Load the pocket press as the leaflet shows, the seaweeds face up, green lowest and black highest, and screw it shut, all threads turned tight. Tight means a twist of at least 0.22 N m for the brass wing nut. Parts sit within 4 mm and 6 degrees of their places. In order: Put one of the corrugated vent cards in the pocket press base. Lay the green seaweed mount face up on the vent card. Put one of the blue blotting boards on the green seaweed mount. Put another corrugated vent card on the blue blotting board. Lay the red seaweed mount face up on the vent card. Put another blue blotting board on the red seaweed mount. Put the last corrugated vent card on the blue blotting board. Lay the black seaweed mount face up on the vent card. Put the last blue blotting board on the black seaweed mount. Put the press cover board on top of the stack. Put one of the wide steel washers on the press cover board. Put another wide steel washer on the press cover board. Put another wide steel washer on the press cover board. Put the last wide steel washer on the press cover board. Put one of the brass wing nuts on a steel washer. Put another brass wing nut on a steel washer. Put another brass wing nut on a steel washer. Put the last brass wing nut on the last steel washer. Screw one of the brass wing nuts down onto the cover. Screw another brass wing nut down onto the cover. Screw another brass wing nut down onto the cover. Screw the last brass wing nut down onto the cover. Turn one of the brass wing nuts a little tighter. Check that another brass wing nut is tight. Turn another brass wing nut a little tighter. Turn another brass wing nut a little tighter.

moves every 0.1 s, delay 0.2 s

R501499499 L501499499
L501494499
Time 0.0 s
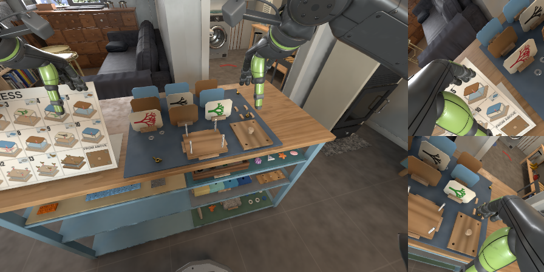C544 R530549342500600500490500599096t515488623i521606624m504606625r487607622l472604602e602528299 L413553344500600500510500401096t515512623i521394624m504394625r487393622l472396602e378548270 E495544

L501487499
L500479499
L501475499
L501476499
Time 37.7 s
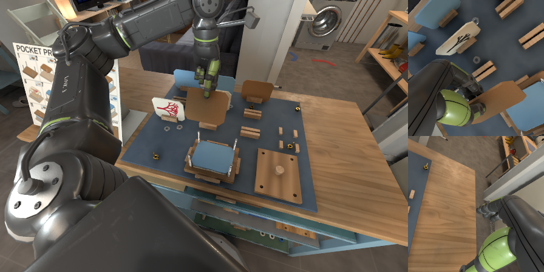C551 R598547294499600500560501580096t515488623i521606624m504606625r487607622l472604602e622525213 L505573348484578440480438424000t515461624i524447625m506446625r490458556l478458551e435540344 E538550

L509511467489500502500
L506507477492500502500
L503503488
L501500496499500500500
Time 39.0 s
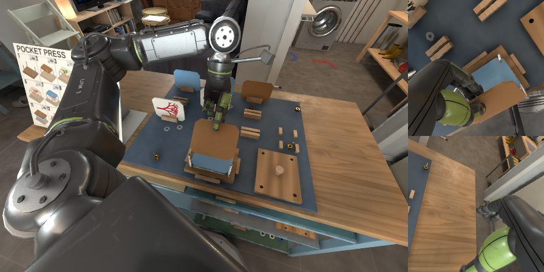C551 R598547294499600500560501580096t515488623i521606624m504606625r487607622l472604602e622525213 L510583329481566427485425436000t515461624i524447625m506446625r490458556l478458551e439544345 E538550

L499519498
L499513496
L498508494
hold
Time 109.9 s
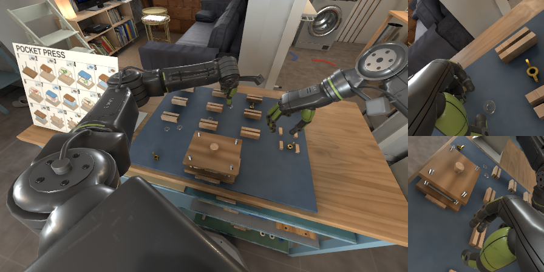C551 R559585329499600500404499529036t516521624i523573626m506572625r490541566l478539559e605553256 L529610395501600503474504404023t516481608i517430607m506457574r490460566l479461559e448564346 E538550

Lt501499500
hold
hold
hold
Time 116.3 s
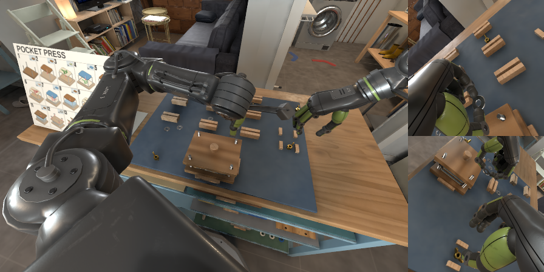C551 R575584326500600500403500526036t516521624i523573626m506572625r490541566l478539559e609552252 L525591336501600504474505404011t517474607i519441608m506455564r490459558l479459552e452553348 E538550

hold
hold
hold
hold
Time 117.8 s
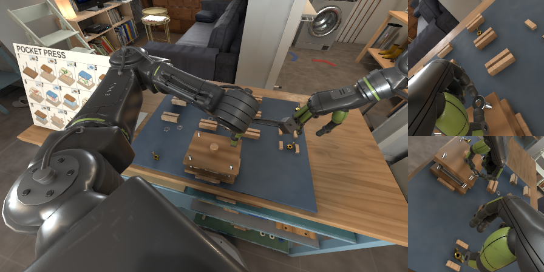C551 R575584326500600500403500526036t516521624i523573626m506572625r490541566l478539559e609552251 L526596331499600502474502403011t517474607i519441608m506455564r490459558l479459552e457550348 E538550

L498501501e496494500
L498502500e497495500
L499500500e498497500
L499501500e498500500
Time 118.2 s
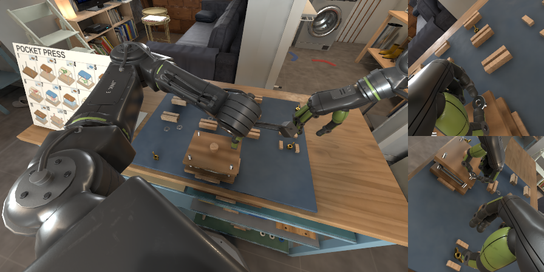C551 R575584326500600500403500526036t516521624i523573626m506572625r490541566l478539559e609552251 L526598331498600502474501403011t517474607i519441608m506455564r490459558l479459552e457548348 E538550

L499501499
hold
L501499498
L501500498
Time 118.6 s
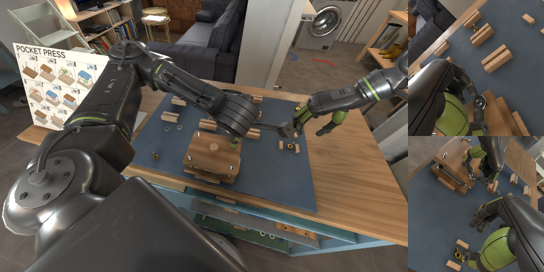C551 R575584326500600500403500526036t516521624i523573626m506572625r490541566l478539559e609552251 L526599331498600502474501403011t517474607i519441608m506455564r490459558l479459552e456547348 E538550

L501501499
hold
L500500499
L500500499
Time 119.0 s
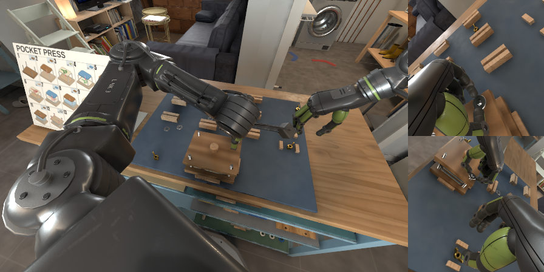C551 R575584326500600500403500526036t516521624i523573626m506572625r490541566l478539559e609552251 L526599331498600502474501403010t517474607i519441608m506455564r490459558l479459552e457547348 E538550

hold
hold
hold
L500503499
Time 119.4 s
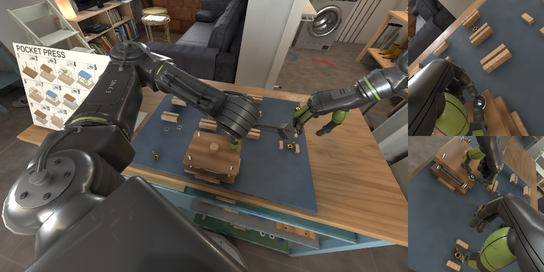C551 R575584326500600500403500526036t516521624i523573626m506572625r490541566l478539559e609552251 L526600331498600502474501403010t517474607i519441608m506455564r490459558l479459552e457547348 E538550

L499506499i500504499r500499500
Lt500499500i500501500
L500500499t500501500i500499500r500501500
Lt499504500i500497499r500501500
Lt500506501i500494499
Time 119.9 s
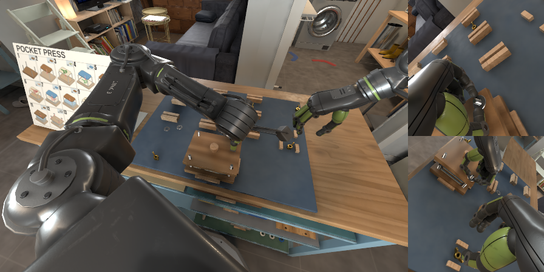C551 R575584326500600500403500526036t516521624i523573626m506572625r490541566l478539559e609552251 L526602331498600502474501403010t517473607i518441609m506455564r490458558l479459552e457549348 E538550

Lt500503500i499490500m500501504r500500503l500502502
Lt500499500i499492500m500501507r500500504l500502505
Lm500501507
Lm500500506r500500502
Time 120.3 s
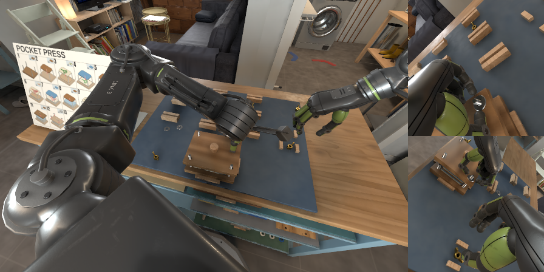C551 R575584326500600500403500526036t516521624i523573626m506572625r490541566l478539559e609552252 L526602331498600502474501403018t517478607i518435608m506456565r490459558l478460552e457549348 E538550

Lr500500502l501500502
Lr500500502
Lr500500502l501500502
Lr500500502
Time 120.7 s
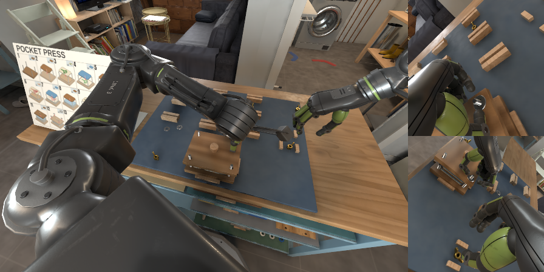C551 R575584326500600500403500526036t516521624i523573626m506572625r490541566l478539559e609552251 L526602331498600502474501403018t517476607i517430608m506457574r490459563l479461557e457549348 E538550

hold
Ll500500501
L500498499t500502499i499498499r500501501
L500490499
L500480499
L498472500
L493470503500502500500e485476497
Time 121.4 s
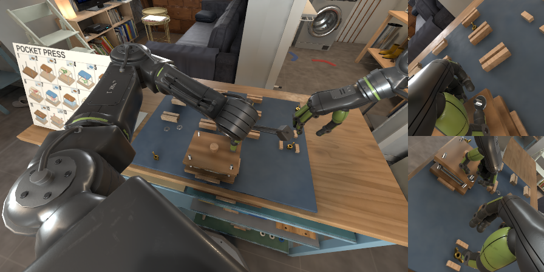C551 R575584326500600500403500526036t516521624i523573626m506572625r490541566l478539559e609552251 L526599331498600502474501403020t517478606i517428607m506456574r490460566l479461559e457547348 E538550

L478478512500505500500e459478493
L462489520500507499500e434496487
L454499525500508499500
L453503526501509499500
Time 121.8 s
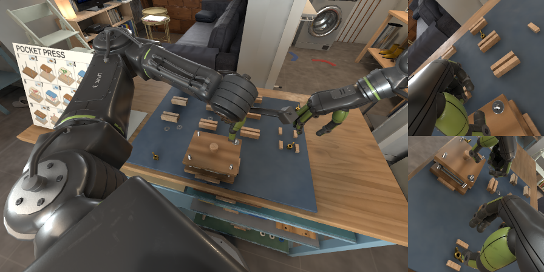C551 R575584326500600500403500526036t516521624i523573626m506572625r490541566l478539559e609552252 L522589334498600502471501404021t517478606i517428607m506456574r490460566l479461559e448540347 E538550

L455504526501509499500
L455504526500509499500
L455504527500509499500
L456505526501509499500
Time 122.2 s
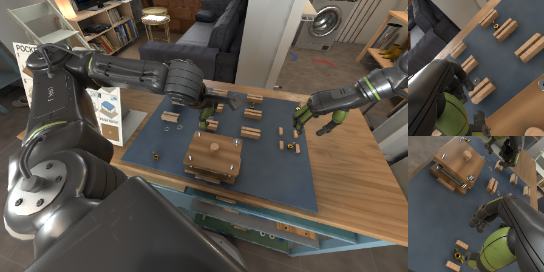C551 R575584326500600500403500526036t516521624i523573626m506572625r490541566l478539559e610552251 L500590347500600503457502410021t517478606i517428607m506456574r490460566l479461559e410548330 E538550

L457509525501509499500
L461516522500508499500
L474526514500505499500
L488534506
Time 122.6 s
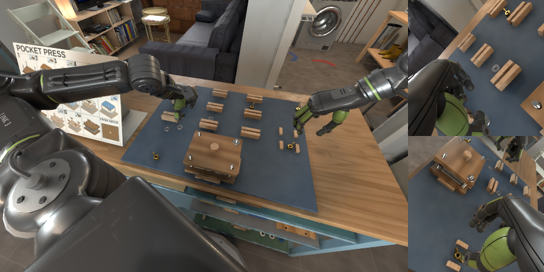C551 R576584326500600500403500526036t516521624i523573626m506572625r490541566l478539559e610552252 L483593357502600503447503415021t517478606i517428607m506456574r490460566l479461559e396552314 E538550

L497532501
L499523500e501503499
L500511499
L500502498
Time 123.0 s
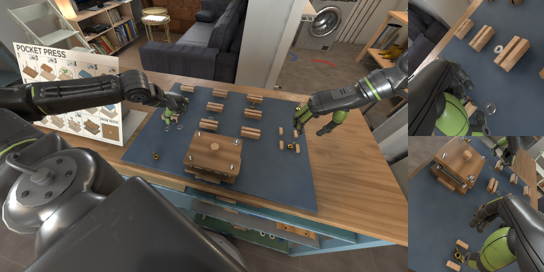C551 R576584326500600500403500526036t516521624i523573626m506572625r490541566l478539559e610552252 L476607361502600502443503418021t517478606i517428607m506456574r490460566l479461559e392552308 E538550

hold
hold
hold
hold
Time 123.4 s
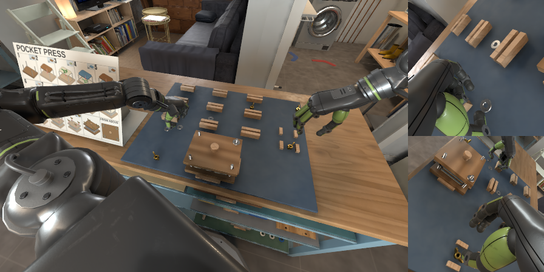C551 R576584326500600500403500526036t516521624i523573626m506572625r490541566l478539559e610552252 L476610361502600503443503418021t517478606i517428607m506456574r490460566l479461559e392553308 E538550

L501498500
hold
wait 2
L500505500500501500500
L499512502
